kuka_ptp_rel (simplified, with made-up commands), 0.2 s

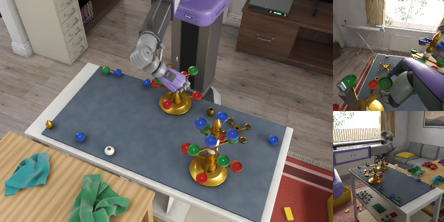R joints -18 88 188 47 -97 -53, 571 323 211, -52 6 -85, 10 100 1, 18, tips 15 18 122, 15 70 123, 7 33 70, -8 29 64, -17 31 56. Torso joints 686. Base. Camera 1427 774 1163, -56 -35 -76, -53 85 0

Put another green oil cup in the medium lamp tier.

PTP_REL {A1 0.05, A2 -0.61, A3 0.1, A4 -0.06, A5 0.38, A6 -0.48}
GRIP(2.9)
SET_thumb({thumb_x 0.0, thumb_y 4.1, thumb_z -1.0})
SET_index({index_x 0.0, index_y -3.0, index_z -0.1})
SET_middle({middle_x 0.0, middle_y -0.2, middle_z 1.8})
